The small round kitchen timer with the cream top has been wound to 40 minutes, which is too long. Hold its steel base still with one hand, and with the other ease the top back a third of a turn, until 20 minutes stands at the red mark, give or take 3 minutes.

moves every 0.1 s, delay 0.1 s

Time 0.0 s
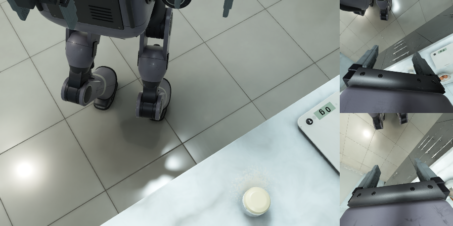C567 R439654368500600500598500479094e395634413 L519659380500600500598500478094e557639431

hold
L502501496499497501500
L505501489497491502500e508506493
L510503481495484504500e511510492
L514505473493479507500
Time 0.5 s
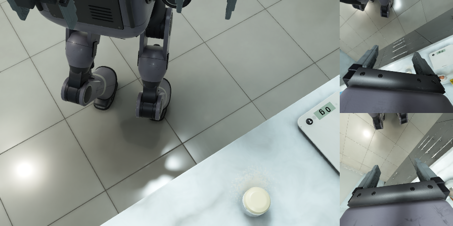C567 R439654368500600500598500479094e395634413 L522660375496600494600504495094e559641429

L516507470492476508500
L516508470492474509500
L516509470493474510500
L517510470493475511500
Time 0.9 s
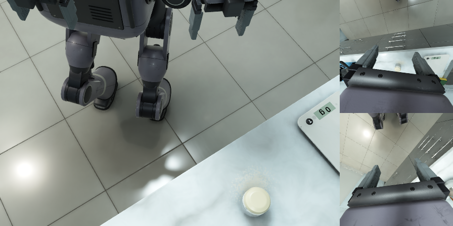C567 R439654368500600500598500479094e395634413 L528663363487598482595517527094e563646428

L517511471494475511500e509511502
L517512472494476512500e508510503
L517512472495476513500
L517513472495476514500
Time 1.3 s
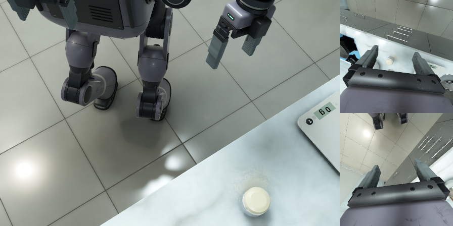C567 R439654368500600500598500479094e395634413 L535668351479592468574536556094e567650429

L516514472496477515500
L516514473497477516500
L516514473497478517500
L516515473497478517500
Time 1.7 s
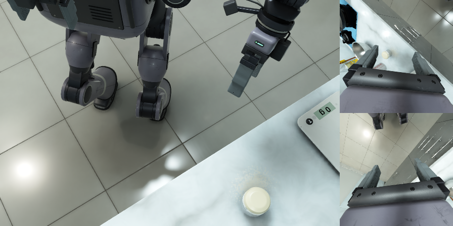C567 R439654368500600500598500479094e395634413 L542675338471584455540553574094e571657428

L515516474498479518500
L515516474499480519500
L515516474499480520500e506512497
L515517474499481520500
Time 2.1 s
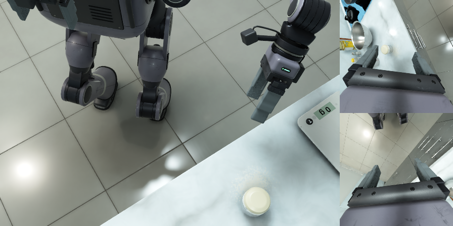C567 R440654368500600500598500479094e395634413 L549682327464574444499560580094e575663426

L514517475500482521500
L513518475500482522500
L512518475501483522500
L512519475501484523500
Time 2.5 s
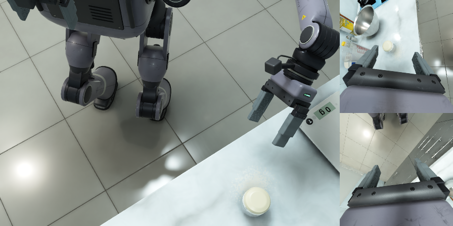C567 R440654368500600500598500479094e395634413 L554689316458562434460553575094e577670423

L511520475501485524500
L510521476502486524500
L508522476502487524500
L506522476502488525500
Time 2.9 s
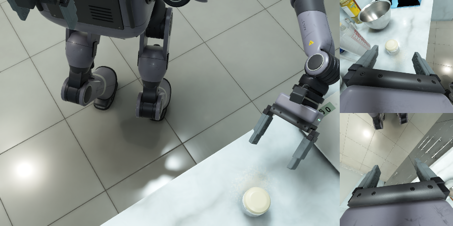C567 R439654368500600500598500479094e395634413 L558698305452547426429530564094e580679418

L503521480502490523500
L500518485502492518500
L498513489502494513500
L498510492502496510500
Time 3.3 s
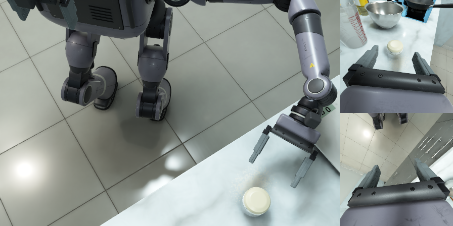C567 R439654368500600500598500479094e395634413 L559706298450536421417505555094e580686413

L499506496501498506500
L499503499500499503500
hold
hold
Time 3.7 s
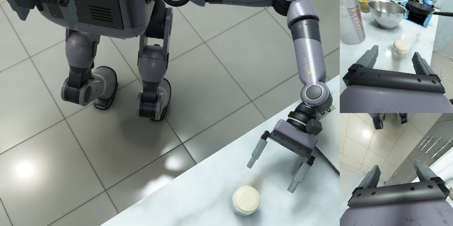C567 R439654368500600500598500479094e395634413 L558708297449533420416499554094e580687413

hold
L499500500
L494504501500501500500
L487509501500503500500
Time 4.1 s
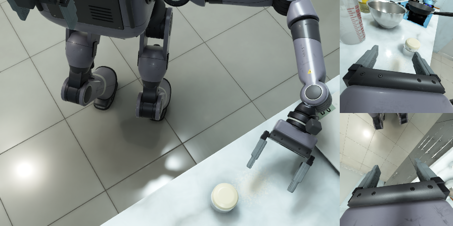C567 R439654368500600500598500479094e395634413 L557708297449533421416500554094e580687413

L481513501500506500500
L477516500500508500500
L477518498500508500500
L479518495500507500500
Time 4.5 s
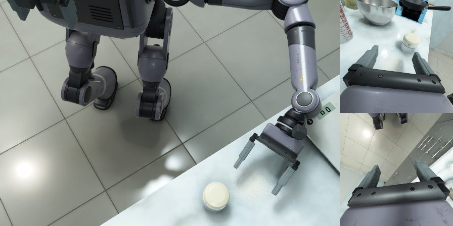C567 R439654368500600500598500479094e395634413 L548715297441533426422500562094e580691410

L484515494
L489511495
L494505497
hold
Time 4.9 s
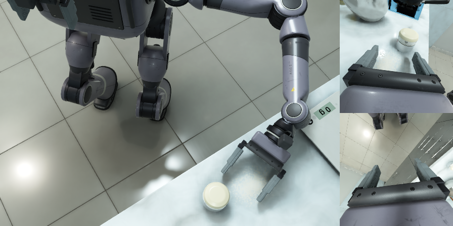C567 R439654368500600500598500479094e395634413 L543719295439533428424500565094e579695406

hold
hold
L495501502500503500500
L490501503500506500500
L487500502500508500500
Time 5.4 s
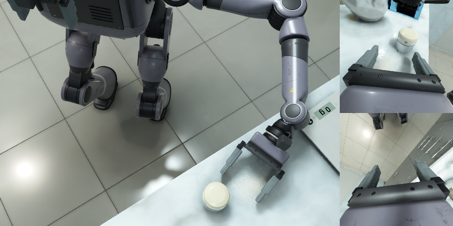C567 R439654368500600500598500479094e395634413 L542720295437533430426500567094e579696405

L486500501500509500500
L487499499500507500500
L489499497
L494500498500501500500
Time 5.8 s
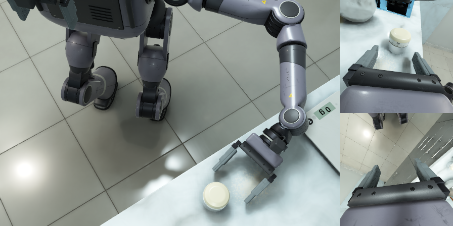C567 R440654368500600500598500479094e395634413 L536719295430533437433500575094e578700402

hold
hold
L496502496
L492504492
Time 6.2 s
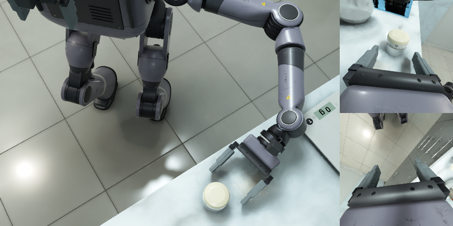C567 R439654368500600500598500479094e395634413 L535719295429533438434500575094e577701401

L490505490
L489505490
L488504489
L488503489500500500460
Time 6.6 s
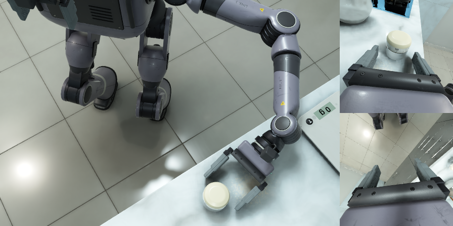C567 R439654368500600500598500479094e395634413 L530722291429533438434500575094e575705396

L491502492500500500460
L494501495500500500460
hold
L500500499500500500460
